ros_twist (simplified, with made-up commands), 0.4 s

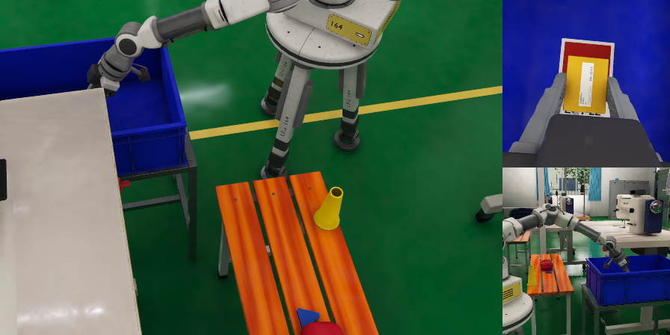R 633 -357 569, 37 -39 -84, -73 -69 0, 43. Camera 1301 380 1667, -54 -23 -81, -49 87 8

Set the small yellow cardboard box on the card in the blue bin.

twist: {linear: {x: 0.014, y: -0.020, z: -0.027}, angular: {x: 0.00, y: 0.00, z: 0.00}}
gripper: {position: 0.041}
